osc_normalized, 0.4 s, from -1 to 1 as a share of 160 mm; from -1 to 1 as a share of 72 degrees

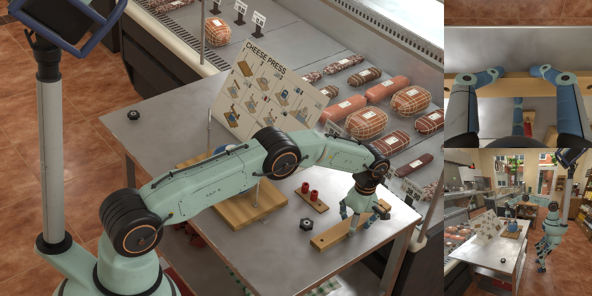R 600 -286 15, -1 0 -100, -71 71 1, 54, tips 0 -35 146, 29 14 145, -33 19 147. Base. Camera -681 -740 1388, 61 46 -65, 63 -78 4

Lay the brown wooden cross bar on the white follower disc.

[0.009, 0.047, 0.181, 0.001, 0.000, -0.038, 0.45, 0.000, 0.000, 0.000, -0.009, 0.008, 0.001, 0.000, 0.000, 0.000, 0.000, 0.000, 0.000]
